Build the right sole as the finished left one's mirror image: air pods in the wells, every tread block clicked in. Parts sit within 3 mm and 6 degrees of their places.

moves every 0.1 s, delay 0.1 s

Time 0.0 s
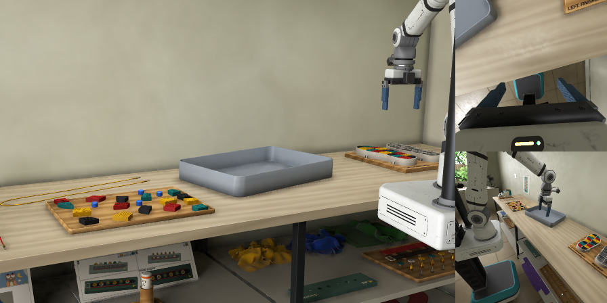C511 R644552732500600499595500530110e654454649

hold
B500500501
B500500505
B500500511
B500500519
B500500528
R499500500 B500500535
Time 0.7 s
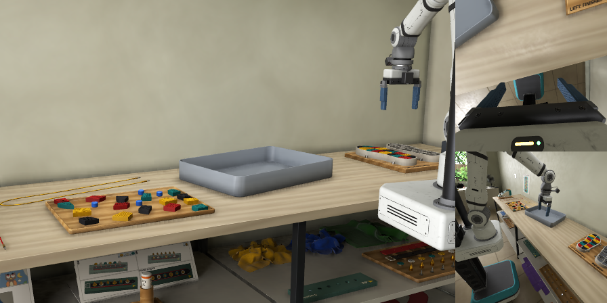C511 R642552732500600499595500532110e654454649

B500501542
B500501549
B499501557
R499500499 B499502564
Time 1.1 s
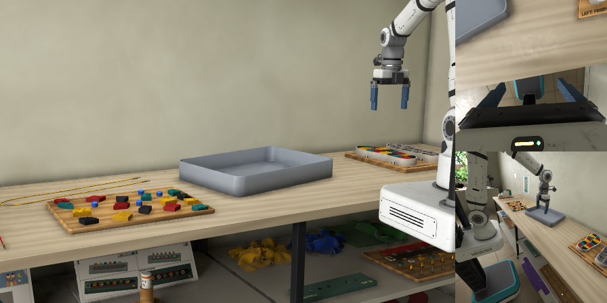C511 R632552730500600499592500539110e651454648

B500502570
B500503576
B500503583
B499504590
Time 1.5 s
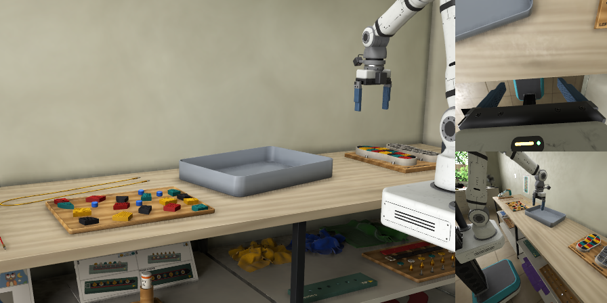C511 R616553725501600499586500552110e647454646

B500506593
R497501501 B499506597
B499506604
B500509606
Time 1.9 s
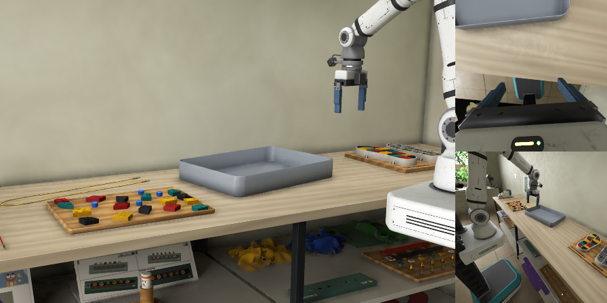C511 R595553713501600499574500568110e641454643

B499509606
B496506612
B500512610
B501514609
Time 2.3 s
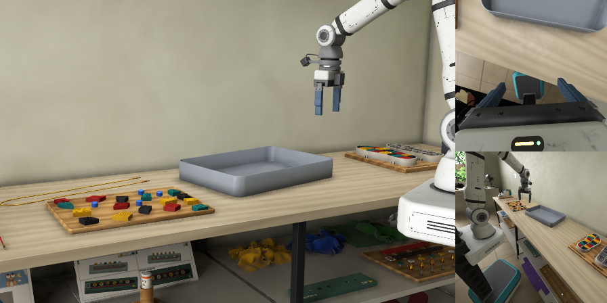C511 R571552691500600500553500585110e632454635

R496502499 B498509612
B501513617
B504518609
B501513608
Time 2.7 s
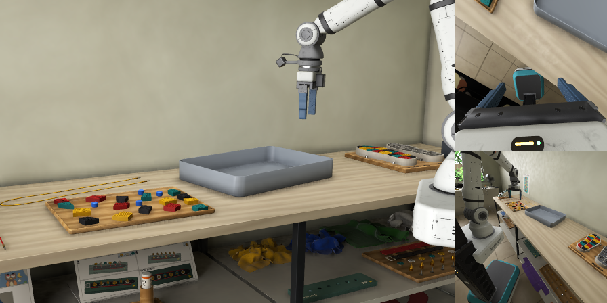C511 R554552668501600500532500595110e629454629

B500513613
B503520604
R493503493 B501518602
B498515607
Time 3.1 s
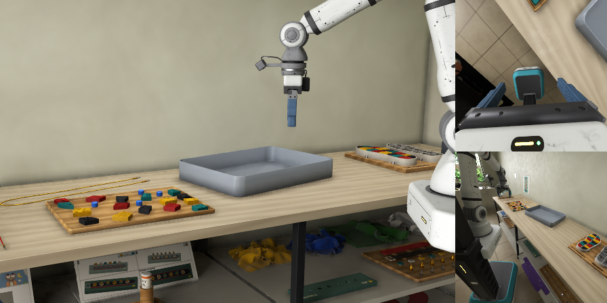C511 R541553637501600501506499600110e624454620

B500521604
B501524595
B497519595
B500523596
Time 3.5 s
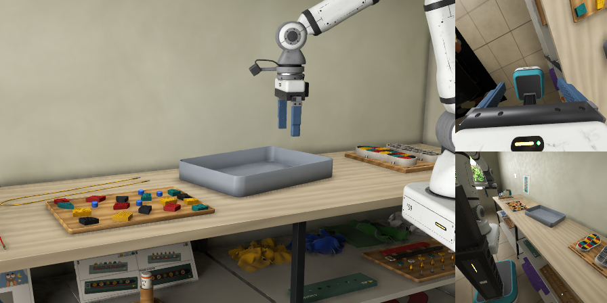C511 R538553605501600501478499598110e623454611

B502529580
B499523571
B498523575
B499528570
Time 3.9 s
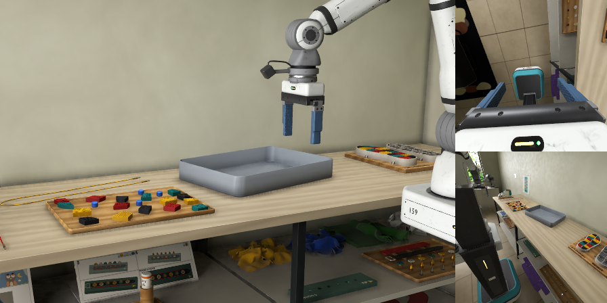C511 R544552576500600500454500589110e623454599

R498503491 B496527568
B495527575
B498531568
B498532562
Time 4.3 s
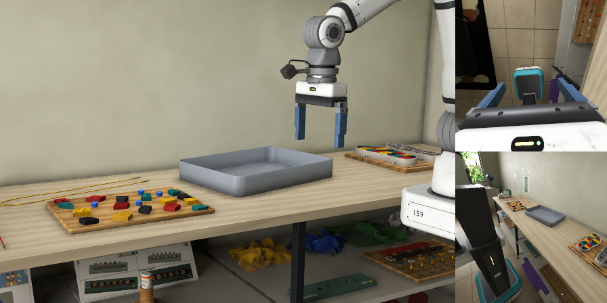C511 R550552559500600500441500581110e625454595

B497531562
B500533561
B501535557
B501534556
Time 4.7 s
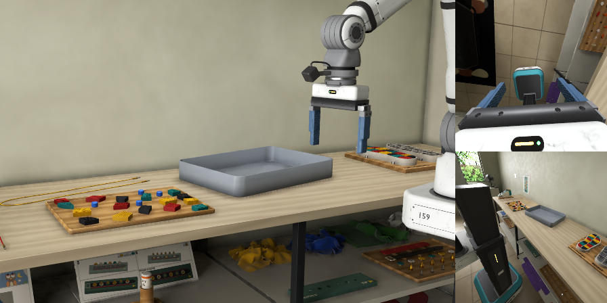C511 R557552545500600501432500573110e627454591

B503534552
B505536544
R500501497 B506535530
B505534520
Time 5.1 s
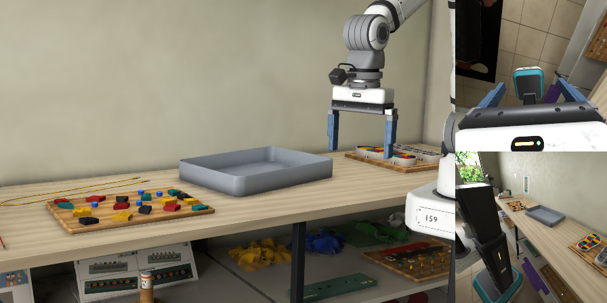C511 R566553533500600501424499565110e630454588

B505535512
B503536504
B499536499
R499499502 B491536494
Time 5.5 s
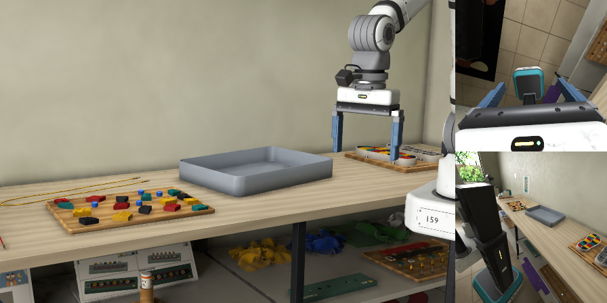C511 R567553532500600501422500563110e631454587

B482535495
B473534495
R501500501 B466533492
B459532487
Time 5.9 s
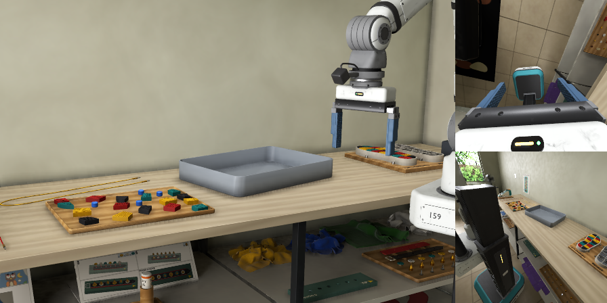C511 R570553547500600501427500568110e637454597

B454532482
B449531479
R501499501 B445530475
B443529473
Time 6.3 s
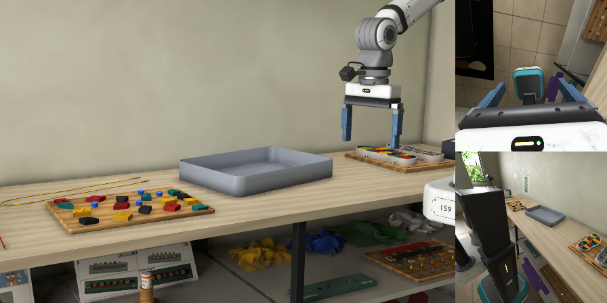C511 R580553570500600501433500574110e651454615

R500500501 B442528472
B443527471
B446527470
B449526473
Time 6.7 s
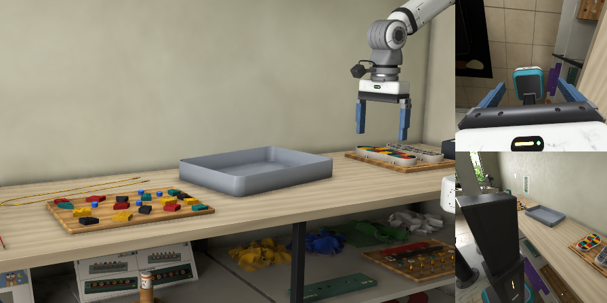C511 R593552596500600501440500580110e668454634

B454526475
B460526479
B468525485
R499500499 B475526491
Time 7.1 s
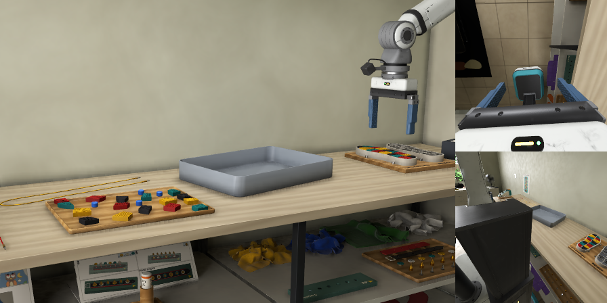C511 R604552616500600500447500585110e682454647

B483526497
B492526503
R499501499
hold
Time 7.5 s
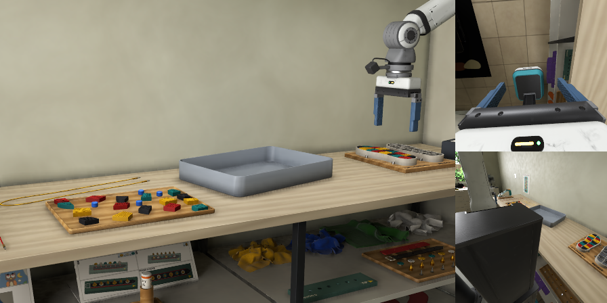C511 R607552622500600500449500586110e686454651

hold
hold
hold
hold
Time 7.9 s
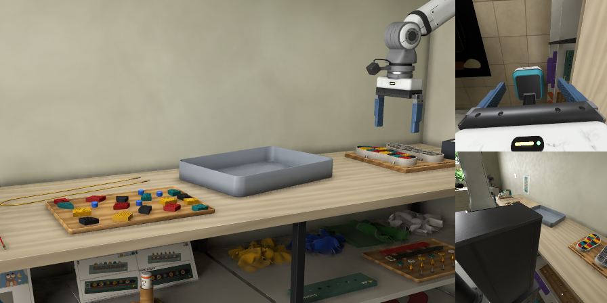C511 R607553620501600501448500585110e686454650

R502502510 B500500500
R505504522500501500500
R508505536500503500500
R509506544500506500500
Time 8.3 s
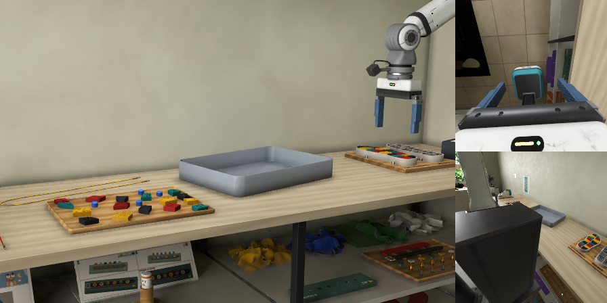C511 R609554628501600500449500586110e688453653

R511509551500508500500
R513509556500510500500
R514509557501511500500
R515510557501511500500
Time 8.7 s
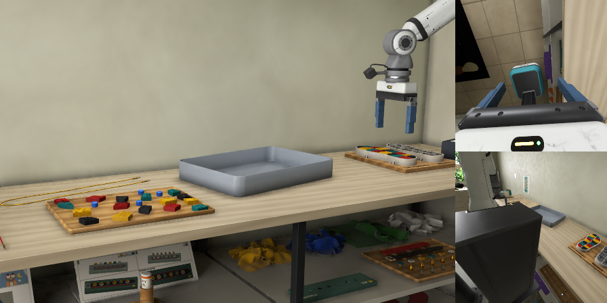C511 R615558650501600500461501592110e694452658

R515510557501511500500
R516509557501511500500
R516509557501510500500
R517510557501510500500
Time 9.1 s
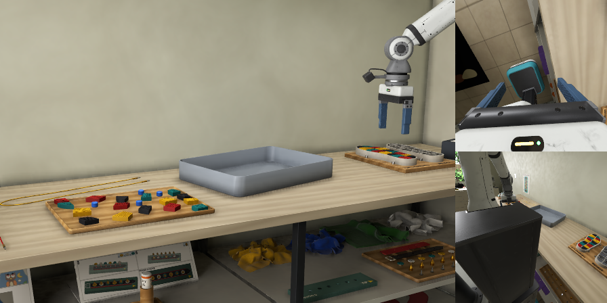C511 R621562673501600500475501597110e698451661

R517510557501511500500
R518510557501511500500
R518509556501511500500
R519509556501511500500
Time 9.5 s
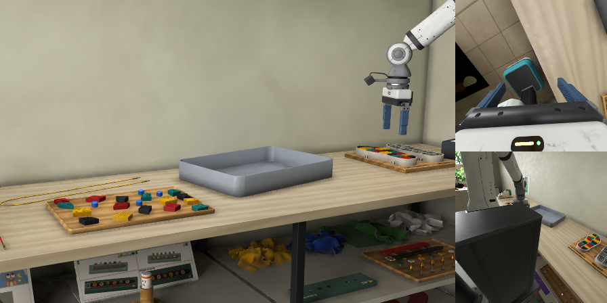C511 R628565693500600499489501599110e698451664

R520510556501511500500
R521510557501511499500
R521510556501511499500
R521510556501510500500
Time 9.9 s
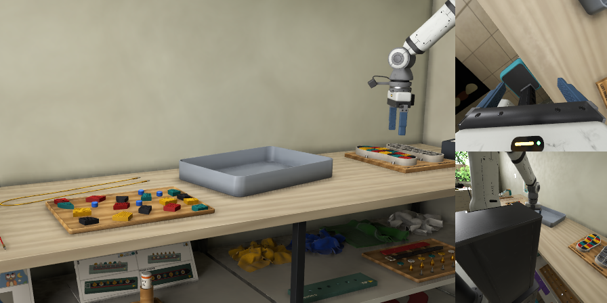C511 R637569715500600499504501600110e695452670

R521510556501510500500
R522509556501511499500
R523510555501511499500
R524510555501511500500
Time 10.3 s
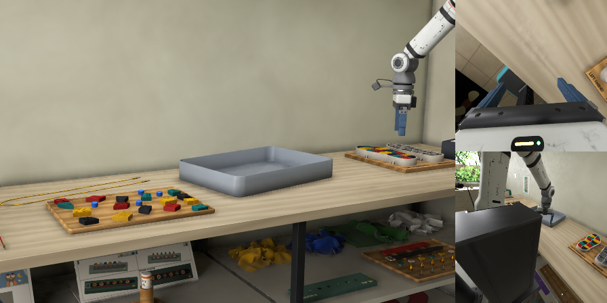C511 R646573738500600499519501598110e691454681

R524510555501511500500
R524510555501511499500
R525510554501511499500
R526509553501510500500
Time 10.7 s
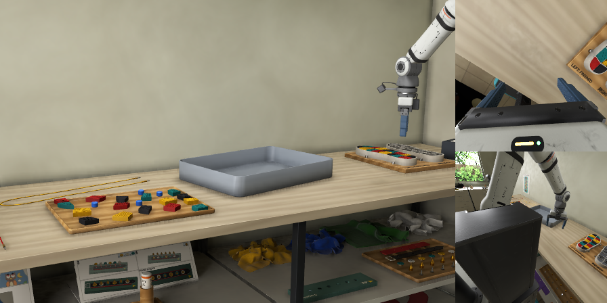C511 R658578762500600499536501593110e690460698

R527509553501510500500
R527510554501511499500
R527510554501511499500
R527510553501511500500
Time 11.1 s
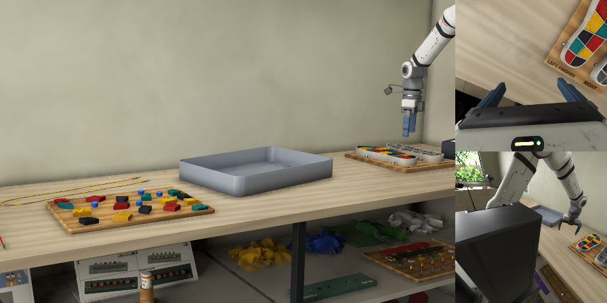C511 R669582783500600499550500587110e692467713

R528510552501511500500
R529510551500511500500
R529510551500510500500
R530509551501510500500
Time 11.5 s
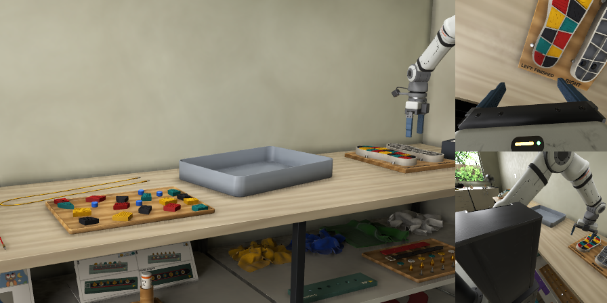C511 R681586804500600499562501578110e696478727

R531508551501511500500
R531506550501511500500
R531507550501511499500
R531508548501511499500
